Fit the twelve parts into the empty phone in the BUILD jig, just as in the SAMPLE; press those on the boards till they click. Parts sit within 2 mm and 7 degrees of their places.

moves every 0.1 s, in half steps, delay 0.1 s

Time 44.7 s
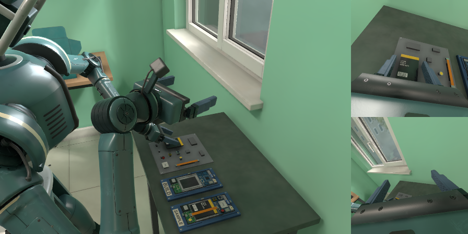C531 R505569395564516575574512434110e468622310 L493678497578558523529498404067e405605528

L499520496498500502500
L498512498
L500504500
hold
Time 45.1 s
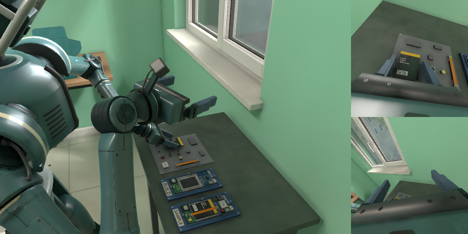C531 R505569395564516575574512434110e468622310 L493681497578559522530497404067e406606527

L500500500500500500487
hold
L500500500
hold
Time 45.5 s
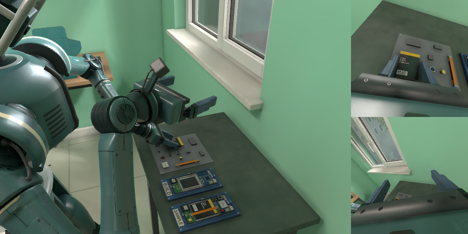C531 R505569395564516575574512434110e468622310 L493681497578559522530497405057e406606527

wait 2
L500488500
L501478496
L506472479
L514472456
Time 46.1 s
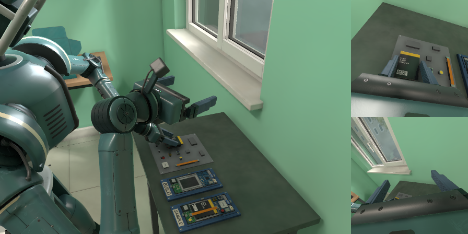C531 R505569395564516575574512434110e468622310 L494677494578559522529497404057e406605528

L520476430e542518483
L523482415e555528473
L524488407
L525494405
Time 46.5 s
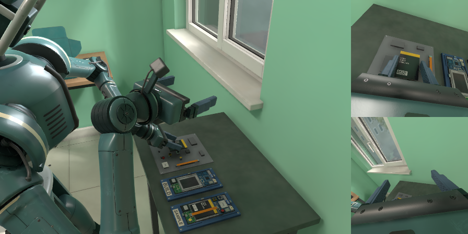C531 R505569395564516575574512434110e468622310 L498673478578559522529497404057e416611522

L527498405
L525500405500500498500
L525504405
L524508407
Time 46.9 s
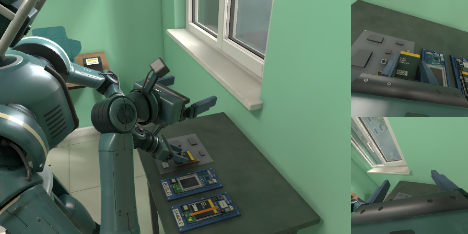C531 R505569395564516575574512434110e468622310 L504674455578558523530497405057e428621510

L521512412
L520518422
L514520442
L509518461500500500500
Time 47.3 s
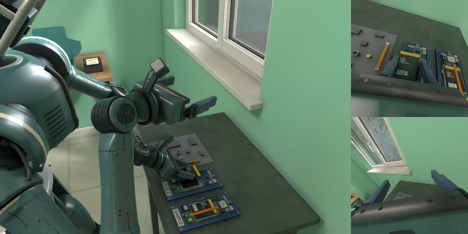C531 R505569395564516575574512434110e468622310 L508677441578558523530497405057e436628496

L505510481
hold
hold
L500500502
L500502500
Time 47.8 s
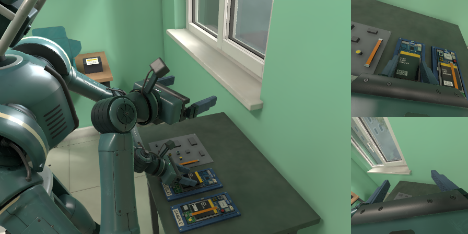C531 R505569395564516575574512434110e468622310 L509678438578558523530497405057e437629494

L498506498
L495512495500502502500
L496512497e502498498
L498508500e504496499
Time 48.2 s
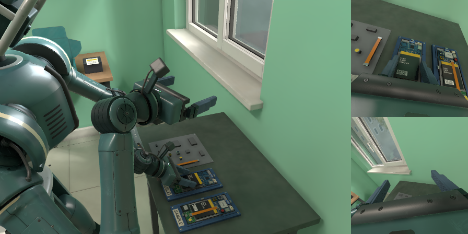C531 R505569395564516575574512434110e468622310 L508680438578559522529498404057e437629493

hold
L500502500
hold
L500500500
L500500500500500500510
L500500500500500500506
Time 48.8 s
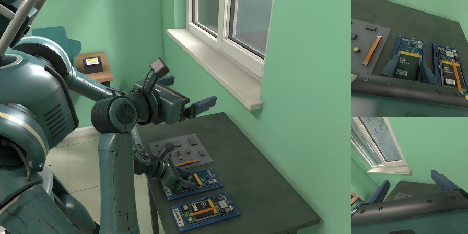C531 R505569395564516575574512434110e468622310 L508681438578559522529498404057e437629493

hold
hold
L500498500
L500488500
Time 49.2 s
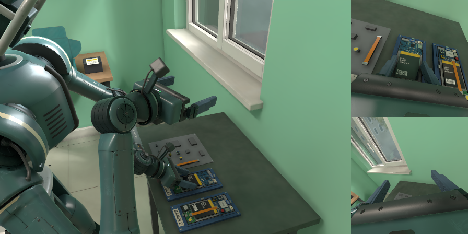C531 R505569395564516575574512434110e468622310 L508681438578559522529497404063e437629493

L499478504
L497474520
L491474541500498500460
L487478561
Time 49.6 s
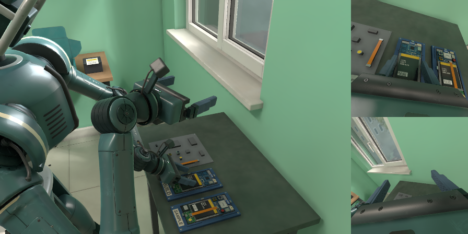C531 R505569395564516575574512434110e468622310 L507676441578559522529497404063e436626498

L483484574
L481490584
L481496584500500498500
L483500584
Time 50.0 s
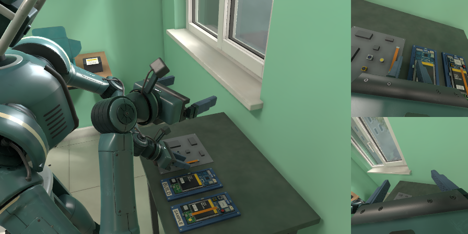C531 R505569395564516575574512434110e468622310 L504673457578559523530497405028e427620511

L481506584
L482510578502500498500
L484518570
L487522553
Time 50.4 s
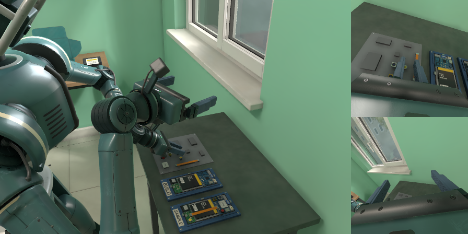C531 R505569395564516575574512434110e468622310 L500675474578558523529498404023e417614520

L492520535
L497512518
L499504506500500500500
hold
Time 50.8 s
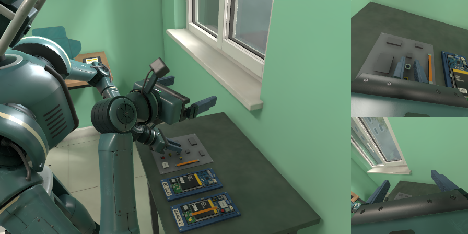C531 R505569395564516575574512434110e468622310 L499678481578558523530498404023e415613522

hold
L500500500
L500502500
L498510498
L498516498
L498516498500500502500
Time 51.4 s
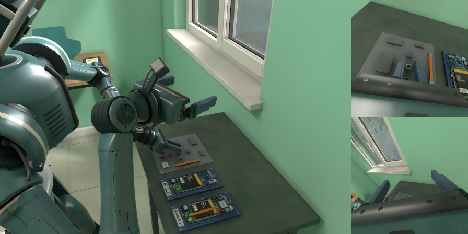C531 R505569395564516575574512434110e468622310 L498679481578558523529498404023e415614521

L500510500
hold
L500502500
L500500498498500500477
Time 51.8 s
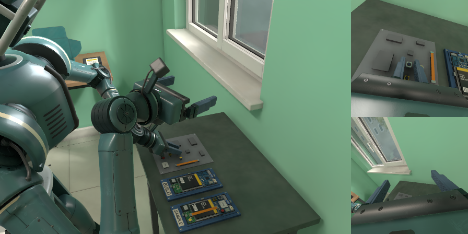C531 R505569395564516575574512434110e468622310 L498681481578558523530498404023e415614521

hold
L500500500500500500500
hold
hold
